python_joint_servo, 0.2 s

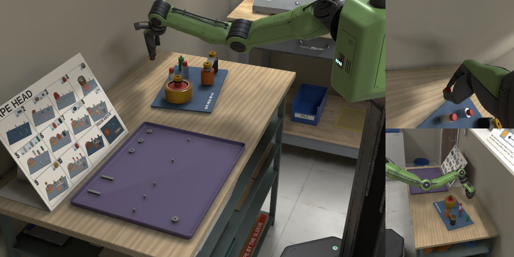R joints 46 46 53 -87 56, 519 -659 131, -1 0 -100, 5 -100 0, 5, tips 15 32 124, 16 59 125, 6 45 63, -10 42 56. Torso joints 687. Base. Camera 821 1071 918, -21 -82 -54, -96 26 -2
arm.servo_j([0.798, 0.810, 0.933, -1.523, 0.984])
arm.gripper.move(0.005)
arm.move_thumb(0.015, 0.032, 0.124)
arm.move_index(0.016, 0.059, 0.125)
arm.move_middle(0.006, 0.045, 0.063)
arm.move_ring(-0.010, 0.042, 0.056)
torso.move(0.687)
base.move(0.000, 0.000, 0.000)

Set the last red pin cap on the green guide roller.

arm.servo_j([0.800, 0.811, 0.931, -1.521, 0.983])
arm.gripper.move(0.000)
arm.move_thumb(0.016, 0.041, 0.121)
arm.move_index(0.018, 0.049, 0.122)
base.move(0.000, 0.000, -0.096)
